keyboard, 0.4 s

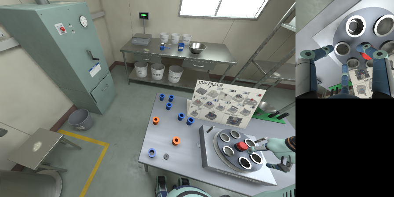R 555 547 110, 1 100 0, -24 0 97, 66, tips 0 -41 146, 36 21 146, -36 21 146. Base. Camera 706, 0 75 66, 100 0 0

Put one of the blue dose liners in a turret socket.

> a54 r30 w57 q1 middle 0 -1 1
